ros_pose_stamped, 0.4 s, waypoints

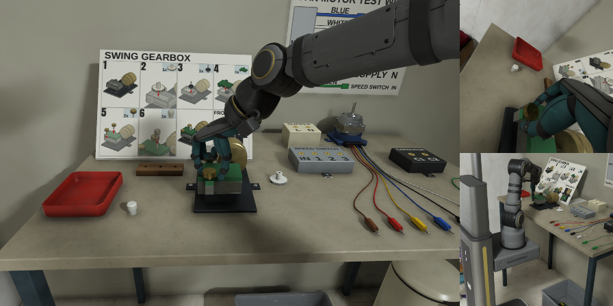R 395 316 939, -1 -1 -100, 52 85 -1, 18, tips 13 18 104, 13 60 105, 6 37 57. Base. Camera -33 319 1179, 90 -8 -42, -7 -100 4
pose: {position: {x: 0.3953, y: 0.3162, z: 0.9388}, orientation: {x: -0.271, y: -0.962, z: 0.006, w: 0.002}}
gripper: {position: 0.0175}
thumb: {thumb_x: 0.0127, thumb_y: 0.0184, thumb_z: 0.1045}
index: {index_x: 0.0128, index_y: 0.0602, index_z: 0.1055}
middle: {middle_x: 0.0056, middle_y: 0.0369, middle_z: 0.0570}
base: {forward: 0.0000, left: 0.0000, turn_left: 0.000}

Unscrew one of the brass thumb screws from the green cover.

pose: {position: {x: 0.3946, y: 0.3183, z: 0.9402}, orientation: {x: -0.600, y: -0.800, z: 0.001, w: 0.002}}
gripper: {position: 0.0178}
thumb: {thumb_x: 0.0124, thumb_y: 0.0180, thumb_z: 0.1045}
index: {index_x: 0.0127, index_y: 0.0604, index_z: 0.1050}
middle: {middle_x: 0.0056, middle_y: 0.0368, middle_z: 0.0621}
base: {forward: 0.0002, left: 0.0002, turn_left: 0.000}
